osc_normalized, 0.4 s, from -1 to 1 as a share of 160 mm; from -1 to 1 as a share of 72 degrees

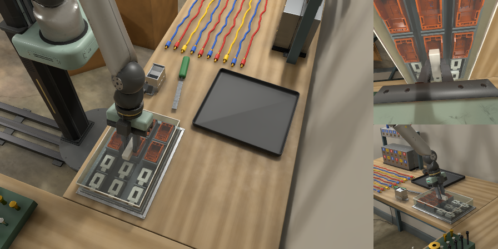R 451 -322 74, 2 -26 -97, 100 0 2, 19. Base. Camera 737 -690 814, -19 54 -82, 94 35 2

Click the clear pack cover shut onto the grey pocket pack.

[0.005, -0.002, -0.025, 0.000, 0.000, 0.000, 1.00, 0.000, 0.000, 0.000]
